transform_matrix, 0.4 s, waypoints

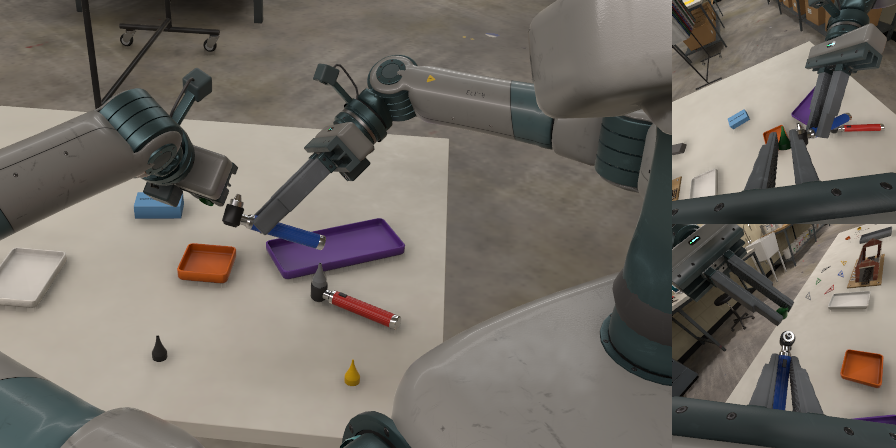R 732 -48 951, -12 84 -53, 86 -17 -47, 19. L 752 16 1003, 56 -47 -68, -74 -66 -14, 19. Camera -202 350 1599, 74 -40 -54, -46 -89 2
right matrix: 0.489 0.864 -0.121 0.732 0.516 -0.174 0.839 -0.048 0.703 -0.473 -0.531 0.951; gripper: 0.019
left matrix: 0.383 -0.735 0.559 0.752 -0.581 -0.662 -0.473 0.016 0.718 -0.143 -0.681 1.003; gripper: 0.019

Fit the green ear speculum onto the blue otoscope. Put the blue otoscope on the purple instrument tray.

right matrix: 0.490 0.863 -0.121 0.732 0.517 -0.176 0.838 -0.047 0.702 -0.473 -0.532 0.951; gripper: 0.000
left matrix: 0.221 -0.682 0.697 0.756 -0.393 -0.717 -0.576 -0.028 0.893 -0.147 -0.426 1.007; gripper: 0.000
